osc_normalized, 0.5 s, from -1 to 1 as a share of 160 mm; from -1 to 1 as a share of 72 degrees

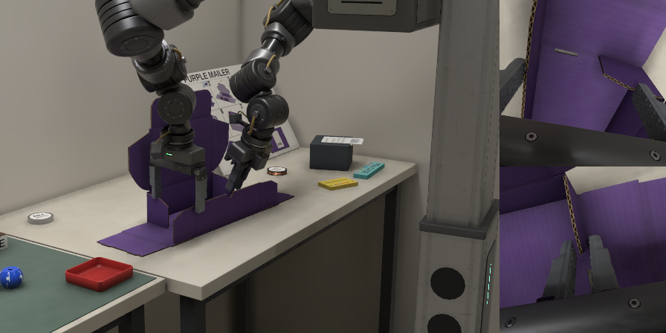R 429 -135 52, 44 -9 -89, -21 -98 -1, 16. L 454 83 74, 6 -9 -99, 98 -17 8, 110. Base. Camera -332 1409 540, 41 -88 -25, -91 -42 0

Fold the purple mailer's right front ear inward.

[-0.563, -0.198, 0.232, 0.040, 0.200, 0.008, 0.72, 0.000, 0.000, 0.000, 0.000, 0.000, 0.000, -1.00, 0.000, 0.000, 0.000]
